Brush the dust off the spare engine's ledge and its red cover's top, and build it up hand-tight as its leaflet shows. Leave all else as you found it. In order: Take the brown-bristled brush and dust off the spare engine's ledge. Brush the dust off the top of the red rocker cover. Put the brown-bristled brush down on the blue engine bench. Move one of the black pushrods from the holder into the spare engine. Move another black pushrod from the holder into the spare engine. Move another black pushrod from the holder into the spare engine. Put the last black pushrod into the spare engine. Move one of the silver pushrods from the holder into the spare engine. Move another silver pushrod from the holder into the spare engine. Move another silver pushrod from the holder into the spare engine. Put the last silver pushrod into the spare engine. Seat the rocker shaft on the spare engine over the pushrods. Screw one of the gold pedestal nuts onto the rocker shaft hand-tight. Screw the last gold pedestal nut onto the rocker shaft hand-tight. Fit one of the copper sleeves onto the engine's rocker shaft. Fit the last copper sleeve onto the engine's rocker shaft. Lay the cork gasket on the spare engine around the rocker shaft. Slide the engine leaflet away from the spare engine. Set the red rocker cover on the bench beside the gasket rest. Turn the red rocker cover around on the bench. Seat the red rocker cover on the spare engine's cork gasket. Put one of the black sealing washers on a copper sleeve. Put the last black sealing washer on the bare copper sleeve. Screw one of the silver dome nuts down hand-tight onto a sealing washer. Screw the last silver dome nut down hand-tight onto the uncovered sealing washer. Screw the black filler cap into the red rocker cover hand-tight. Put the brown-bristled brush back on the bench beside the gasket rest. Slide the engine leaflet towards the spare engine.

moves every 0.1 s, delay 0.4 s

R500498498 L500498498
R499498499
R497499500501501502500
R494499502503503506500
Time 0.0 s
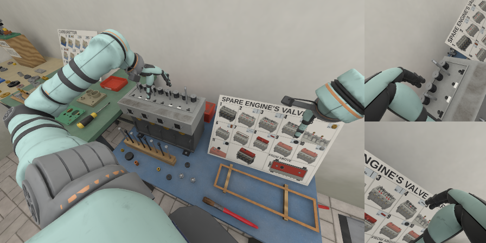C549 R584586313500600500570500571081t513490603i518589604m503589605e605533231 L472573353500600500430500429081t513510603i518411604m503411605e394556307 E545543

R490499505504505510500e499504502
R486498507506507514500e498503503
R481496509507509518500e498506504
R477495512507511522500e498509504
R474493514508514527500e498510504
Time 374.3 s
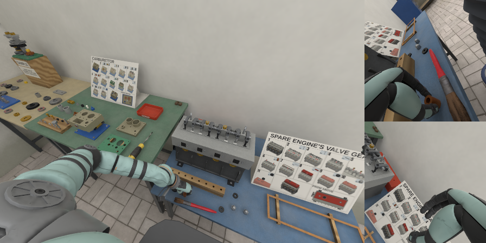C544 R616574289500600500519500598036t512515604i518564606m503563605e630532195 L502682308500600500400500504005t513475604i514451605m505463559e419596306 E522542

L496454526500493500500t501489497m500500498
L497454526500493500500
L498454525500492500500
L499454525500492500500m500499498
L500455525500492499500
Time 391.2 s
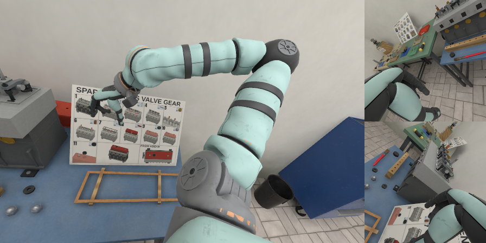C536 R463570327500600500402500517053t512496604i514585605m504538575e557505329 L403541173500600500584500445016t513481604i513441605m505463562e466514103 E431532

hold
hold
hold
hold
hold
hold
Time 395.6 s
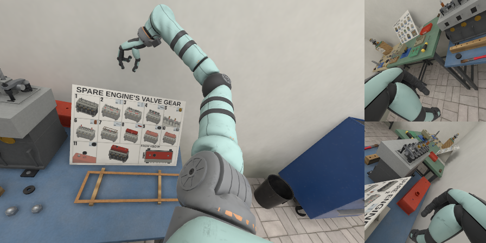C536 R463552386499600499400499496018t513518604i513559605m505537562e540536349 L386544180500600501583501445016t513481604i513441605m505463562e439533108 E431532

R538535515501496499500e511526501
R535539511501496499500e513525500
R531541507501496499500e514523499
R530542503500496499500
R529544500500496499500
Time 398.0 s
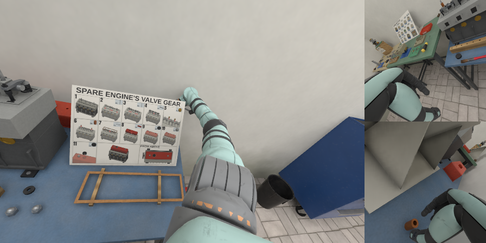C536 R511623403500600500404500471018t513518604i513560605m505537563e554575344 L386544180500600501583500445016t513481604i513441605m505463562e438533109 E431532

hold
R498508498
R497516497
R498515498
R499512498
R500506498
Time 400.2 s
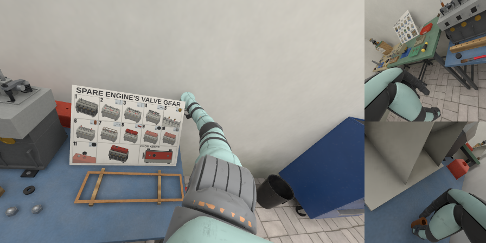C536 R509631402500600500404500471006t513526605i513552606m505537562e551579344 L386544180500600501583500445016t513481604i513441605m505463562e439533108 E431532

R501482499
R501480499m500500497
R501484499
R500490499
Rm500500498
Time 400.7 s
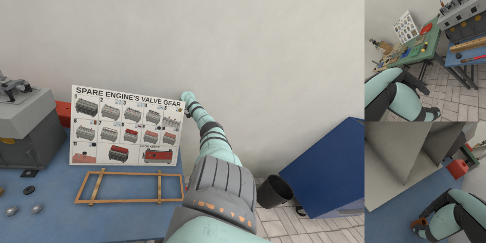C536 R509629402500600500404500471004t513527604i513550605m505537558e552578344 L386544180500600501583500445016t513481604i513441605m505463562e439533108 E431532

R501498499
hold
Rm500501498
hold
B501502497
B505507489
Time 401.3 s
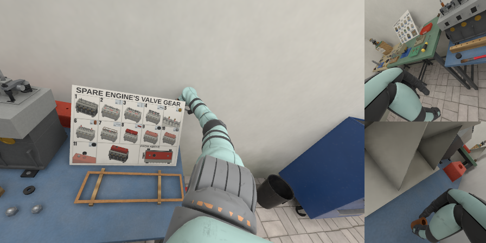C536 R509623403500600500404500471004t513527604i513550605m506537555e554575344 L386544180500600501583500445016t513481604i513441605m505463562e439533108 E431532

B511515478
B516523467
B521530457
B526537448
B531542439
B534545433
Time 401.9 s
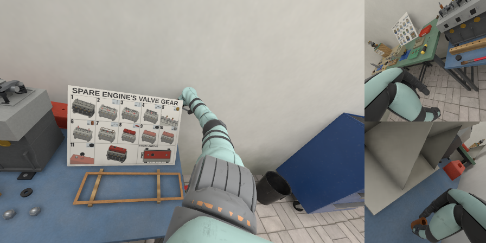C537 R508624402500600499404500471005t513527604i513550605m506538553e552575343 L386544180499600500583501445016t513481604i513441605m505463562e437533108 E431532

B537548428
B539551425
B539551424
B538550426
B537549428
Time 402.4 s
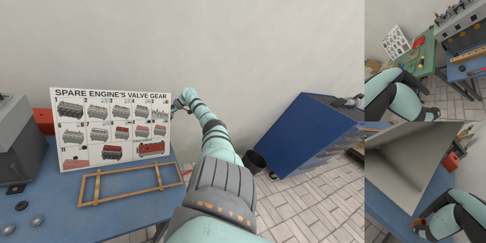C536 R509623403500600500404500471005t513527604i513550605m506538553e553576344 L386545180500600501583500445016t513481604i513441605m505463562e438533109 E431532

B534546432
B530541439
B527536447
B522531456
B517524465
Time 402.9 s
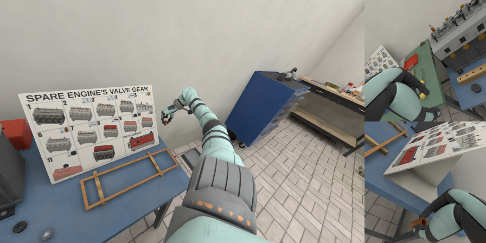C536 R509623403500600500404500471005t513527604i513550605m506538553e554575345 L386545180500600501583500445016t513481604i513441605m505463562e438533109 E431532

B511516476
B505508489
hold
hold
hold
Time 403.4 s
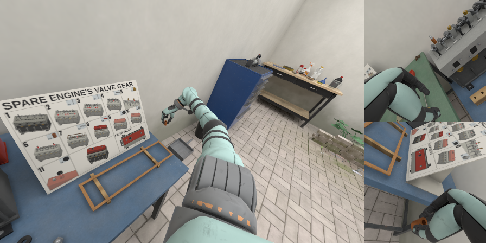C536 R509623403500600500404500471005t513527604i513550605m506538553e555575345 L386545180500600501583500445016t513481604i513441605m505463562e440533109 E431532

hold
hold
hold
hold
hold
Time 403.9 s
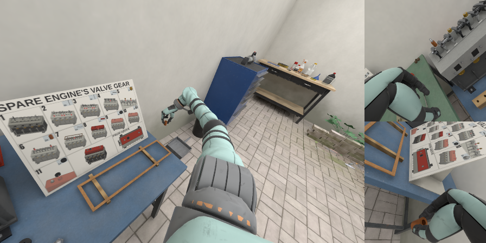C536 R509624402500600500404500471005t513527604i513550605m506538553e553575344 L386544180500600501583501445016t513481604i513441605m505463562e438533108 E431532

hold
hold
E509498
E532491
E564481
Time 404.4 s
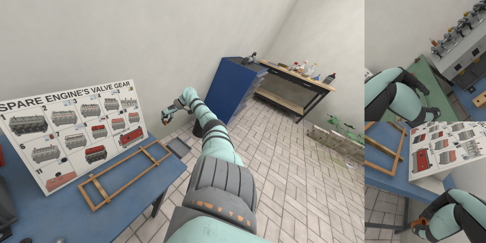C536 R509624403500600500404500471005t513527604i513550605m506538553e554575344 L386544180500600501583501445016t513481604i513441605m505463562e438533108 E431532

E596472
E621464
E636460
E638459
E627463
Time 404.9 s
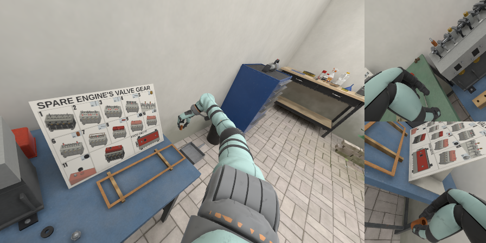C536 R540624398500600500401500488005t513527604i513550605m506538553e574576332 L380544200500600501573500431016t513481604i513441605m505463562e420533120 E441529

E603470
E570479
hold
hold
hold
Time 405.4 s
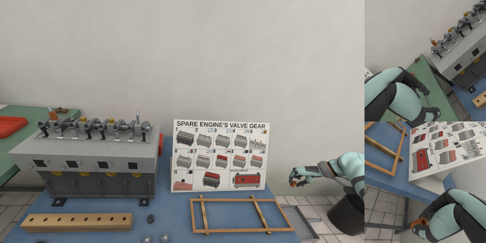C532 R645626328500600500417500556005t513527604i513550605m506538553e628578256 L395547282500600501510500401016t513481604i513441605m505463562e373535196 E482517

hold
hold
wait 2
R492487502
R483475505500501500500
R472470509500502500500
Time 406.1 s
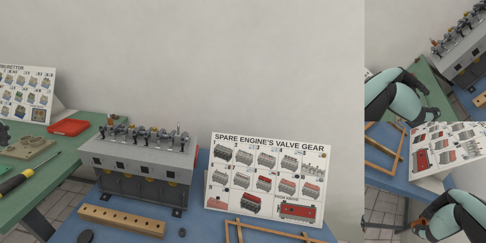C530 R661627301500600500428500569005t513527604i513550605m506538553e632579233 L407548299500600500493500400016t513481604i513441605m505463562e370537218 E492514

R462470512500503500500
R457471514t502511496i501491497
R456473515501502501500
R455475515501503502500
R455475515
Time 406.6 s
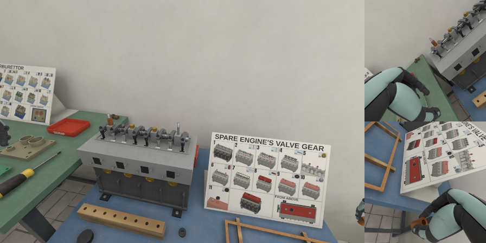C530 R652617304501600499429501571005t513527604i513550605m506538553e634576228 L407548299500600500493500400016t513481604i513441605m505463562e370537218 E492514

R455475515500502501500
R455475515501503501500
R454475514501502501500
R454475514501502501500
R454475514501502501500
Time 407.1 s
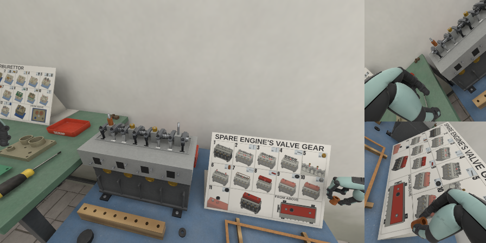C530 R628604313501600499432501574004t514528604i513551605m506538553e636570226 L407548299500600500493500400016t513481604i513441605m505463562e370537218 E492514

R455475513500502501500
R454474513500503501500
R454474513
R456473511501502501500e490478526
R457472510501503501500e490499530
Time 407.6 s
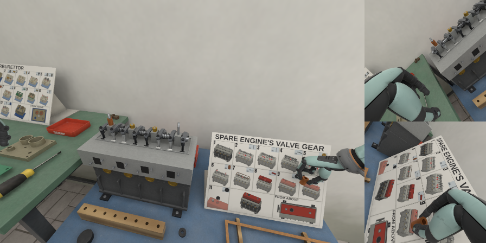C530 R603591321500600499436501577004t514528604i513551605m506538553e636559234 L407548299500600500493500400016t513481604i513441605m505463562e370537218 E492514

R455471510501503501500t500510497
R455471509501502501500
R455471507501502501500
R455471505501502501500
R455471504501502500500
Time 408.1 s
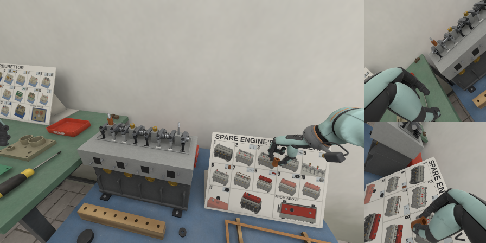C530 R578578328500600499440501580004t514528604i513551605m506538553e631546247 L407548299500600500493500400016t513481604i513441605m505463562e371536218 E492514

R455471504501502500500
R455473503501502501500
R454475503501503501500
R453479505
R452481507501502501500
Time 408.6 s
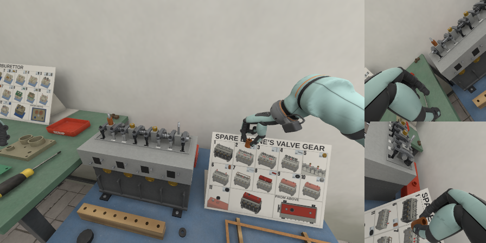C530 R553562332501600499443501582004t513528604i513551605m506538553e620548268 L407548298500600500493500400016t513481604i513441605m505463562e371536218 E492514

R451484508501503501500
R451487509
R452489511500502500500
R454491511500502501500
R463494509501502501500
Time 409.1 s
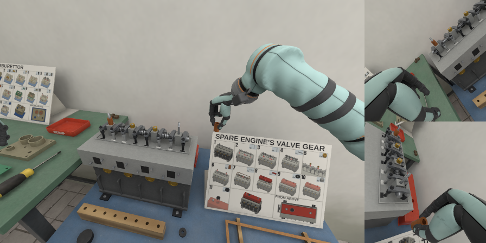C530 R526551335500600499447500585004t513528604i513551605m506538553e600542286 L407548298500600500493500400016t513481604i513441605m505463562e371536218 E492514

R476497506e472502507
R489499503
hold
hold
hold
